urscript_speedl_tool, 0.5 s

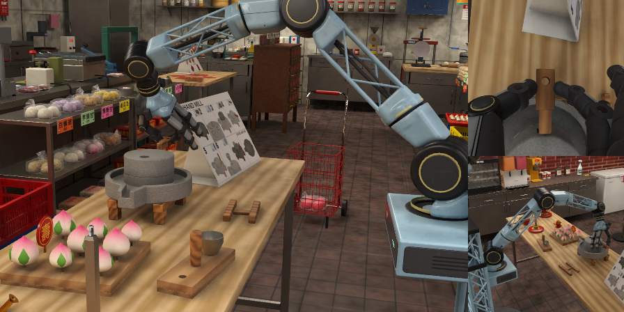R -195 349 1742, 20 85 48, 96 -7 -27, 21, tips 0 -24 175, 30 95 177, 0 20 178, -30 94 176. Camera 539, 1 22 97, 100 -3 0

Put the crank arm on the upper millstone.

speedl(in_tool([-0.018, -0.007, 0.041, 0.01, 0.00, -0.01]), a=5)
rq_move(244)
set_thumb([0.000, -0.021, 0.010])
set_index([0.000, -0.007, 0.003])
set_middle([0.000, 0.028, 0.020])
set_ring([0.000, -0.006, 0.003])
